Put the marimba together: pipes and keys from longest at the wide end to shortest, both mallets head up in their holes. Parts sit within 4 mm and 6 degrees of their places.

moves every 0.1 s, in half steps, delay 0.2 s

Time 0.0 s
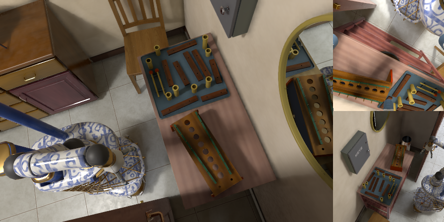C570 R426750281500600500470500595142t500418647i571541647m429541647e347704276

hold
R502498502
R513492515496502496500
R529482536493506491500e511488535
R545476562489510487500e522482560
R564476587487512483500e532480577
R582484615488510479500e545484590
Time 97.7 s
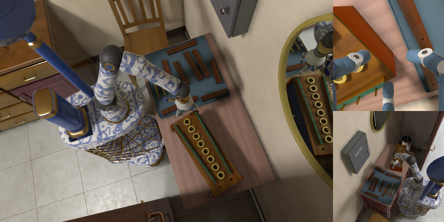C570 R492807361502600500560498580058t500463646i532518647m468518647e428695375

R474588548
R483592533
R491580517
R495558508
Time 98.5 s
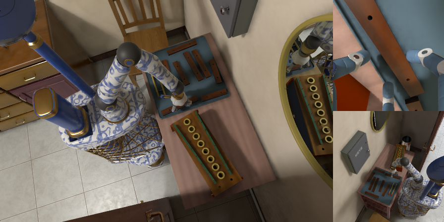C570 R485835376501600500558499582058t500463646i532518647m468518647e441704384

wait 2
R498516500
R498532500500500502500
R498534498
R500528500t500502501i497499500m503499500
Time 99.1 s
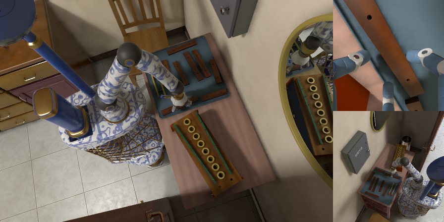C570 R485836376502600501558499582058t500463646i532518647m468518647e442705384

R500520500t500504501i495498500m505498500
R500512500e510508503
Rt500501500i499499500m501499500e504504504
Rt500505498i494496498m506496498
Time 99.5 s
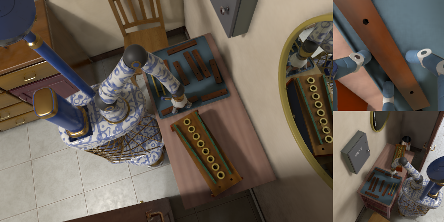C570 R485843376501600500558499582052t500466647i529517647m471517647e448709384

Rt500509498i490494497m510494497
Rt500509497i489494496m511494496
R500500500t500507498i489494496
R500502500i488493496m507499498
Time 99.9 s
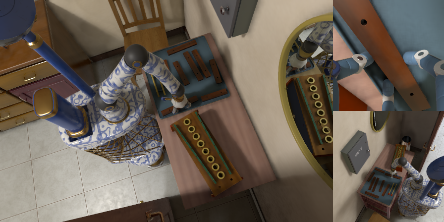C570 R485843376501600500558499582045t500470646i527516646m474514646e448709384

Ri490493497m506501499
hold
Rm506502499
hold
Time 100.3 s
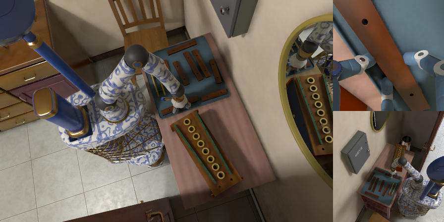C570 R485843376501600501558499582041t500472645i527516646m477511645e448709384

R500498500
R500482500i490492497m507503499
R500462500
R502432494i489493496m506498498
R505410488
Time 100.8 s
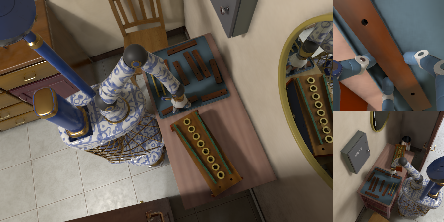C570 R485841376501600501558499582041t500473645i528516647m478512645e447708384

R508400479
R513400465
R520406447500496502500
R525418434502490502500
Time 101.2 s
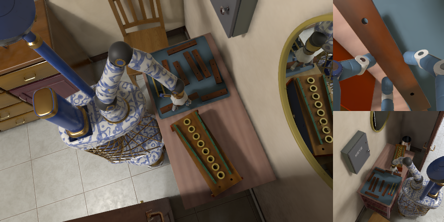C570 R486822372501600501558499582040t500473645i528516647m478511645e435699382

R530432420500488500500
R533442412500490500500e504500476
R531452412500490502500
R528466422500490502500
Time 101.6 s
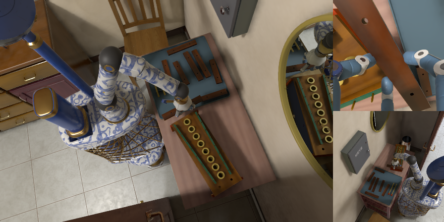C570 R492805357501600501552499585040t500473645i528516647m478511645e428694373

R521488443
R513508467
R505512486
hold
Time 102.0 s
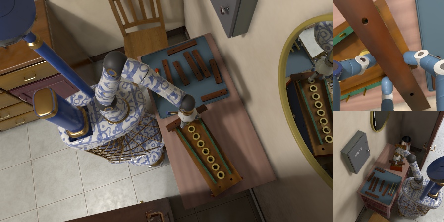C570 R496800342499600502548499588040t500473645i528516647m478510645e432696369

R500500500
hold
R500500500
R498506500
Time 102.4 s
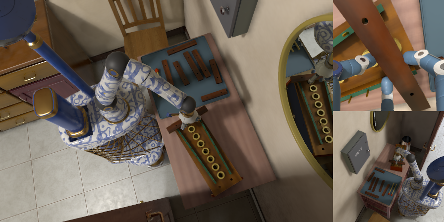C570 R497801341500600501548499588040t500473645i528516647m478510645e434697369

R496514498502500500500
R496516498
R498514498
R500512500m506501498
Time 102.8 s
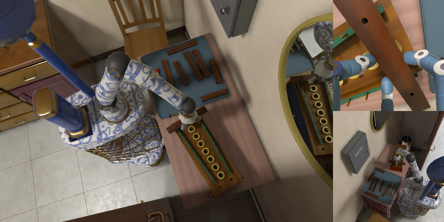C570 R497803341499600502548498588040t500473645i528516647m478510645e435697369

R500512502
R500514500
R500514500
R500512500
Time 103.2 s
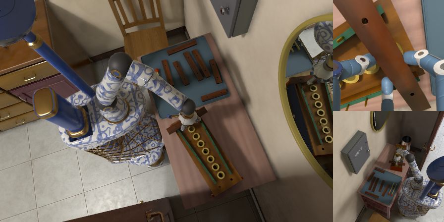C570 R496806341500600502548498588040t500473645i528516647m478511644e436698369

R500510500
hold
hold
hold
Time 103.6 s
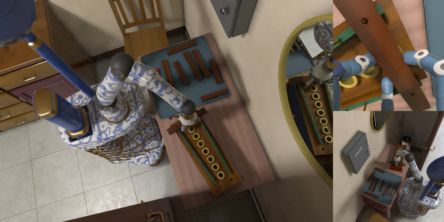C570 R497809341499600502548498588040t500473645i528516647m478511644e438699369

R500500500t500502499i494497498m503500499
Rt500499500i499500500m500499500
R500498500i501500500m499501500
R500496500t500498500i501501500m499501500
R500486500t500498500i502501500m498502500
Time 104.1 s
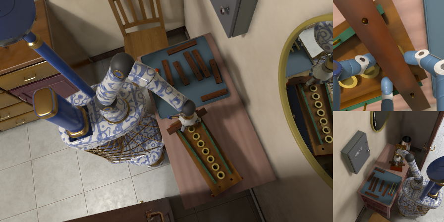C570 R497809341499600502548498588041t500472645i529516647m477510645e438699369

R500472502t500497500i502501500m498502500
R500460520t500495500i504502499m495504500
R504458550t500492501i504503500m492506501
R508470575500506502500t500493501m492506502
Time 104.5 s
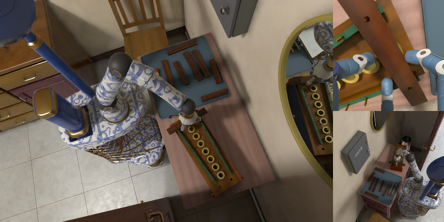C570 R496805342500600502548498588047t500469645i531517647m475512645e436698369

R511494587498518500500t500495501m494505502
R510516595498524500500t500497501e501506542
R510528599500522500500e508512547
R510532599500518500500m499501500e510514545
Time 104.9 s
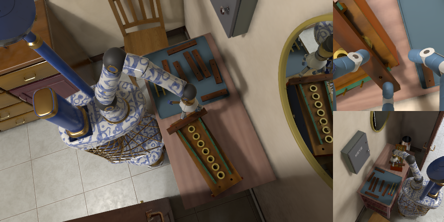C570 R498800358500600501555499583061t500462646i534520647m467518646e431696373

R510534599500518498500e510516545
R510534599502518498500e510520547
R510534599502516500500
R510532599500516498500
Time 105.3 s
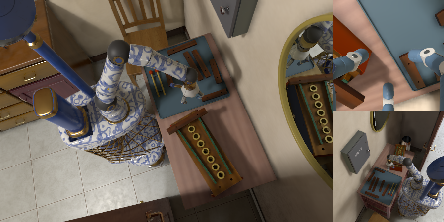C570 R501807380501600501567499574063t500460647i534520647m466519647e433699384

R510534599500516498500
R510534599500518498500
R510534599500518500500
R510532599500516498500
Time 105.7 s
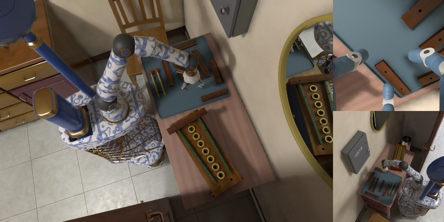C570 R503815401501600500576499565063t500460647i534520647m466520647e436705395

R510534599500516498500
R510534597502518498500e505548559
R510534597502518498500
R509536591500516498500
